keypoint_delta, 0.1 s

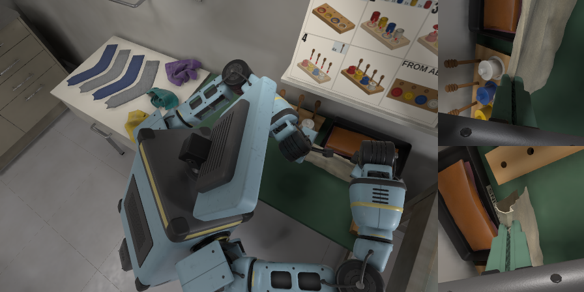R 349 841 367, 19 96 23, -60 29 -75, 2. L 199 844 480, 38 79 48, -49 61 -62, 2. Base. Camera 1813, -13 85 50, 99 15 0

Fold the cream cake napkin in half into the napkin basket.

R520501502504496507511496514 L520501499505491510499496504
